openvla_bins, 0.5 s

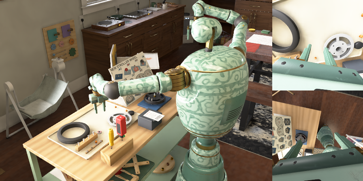R 423 -365 1919, 3 88 47, 98 8 -20, 110. L -228 126 1754, 3 88 47, 89 -24 39, 43. Base. Camera 1050, -3 -88 -47

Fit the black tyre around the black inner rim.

128 128 128 128 128 128 255 71 172 102 130 141 134 106 128 128 128
